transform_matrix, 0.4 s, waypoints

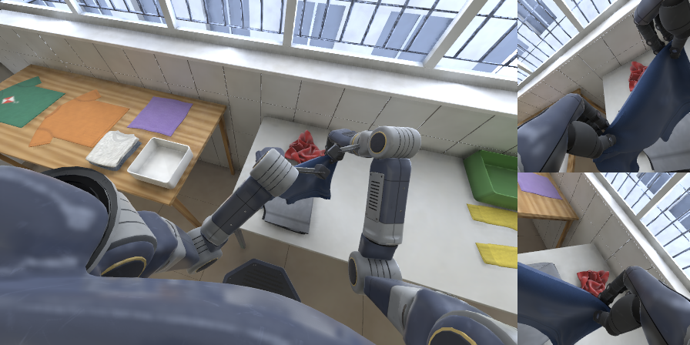R 512 -95 1115, 3 1 -100, 87 49 3, 5, tips 14 32 125, 22 51 126, 7 51 127, -13 49 122, -27 49 109. L 397 60 1116, 3 1 -100, -97 -25 -3, 2, tips 19 -35 125, 21 -54 127, 1 -50 127, -13 -47 121, -27 -49 109. Base. Head 17 59. Camera 99 19 1619, 49 15 -86, 29 -96 0
right matrix: -0.491 0.871 0.026 0.512 0.871 0.491 0.013 -0.095 -0.001 0.029 -1.000 1.115; gripper: 0.005; thumb: 0.014 0.032 0.125; index: 0.022 0.051 0.126; middle: 0.007 0.051 0.127; ring: -0.013 0.049 0.122; little: -0.027 0.049 0.109
left matrix: 0.250 -0.968 0.025 0.397 -0.968 -0.250 0.005 0.060 0.001 -0.026 -1.000 1.116; gripper: 0.002; thumb: 0.019 -0.035 0.125; index: 0.021 -0.054 0.127; middle: 0.001 -0.050 0.127; ring: -0.013 -0.047 0.121; little: -0.027 -0.049 0.109
base: 0.000 0.000 0.000
head: 0.295 1.028

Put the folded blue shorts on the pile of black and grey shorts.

right matrix: -0.306 0.949 0.069 0.467 0.952 0.306 0.021 -0.097 -0.001 0.072 -0.997 1.110; gripper: 0.000; thumb: 0.019 0.066 0.109; index: 0.018 0.031 0.116; middle: 0.005 0.039 0.120; ring: -0.013 0.048 0.121
left matrix: 0.043 -0.997 0.072 0.385 -0.999 -0.043 0.001 0.079 0.002 -0.072 -0.997 1.110; gripper: 0.000; thumb: 0.019 -0.070 0.108; index: 0.019 -0.031 0.116; middle: 0.005 -0.038 0.120; little: -0.028 -0.049 0.109
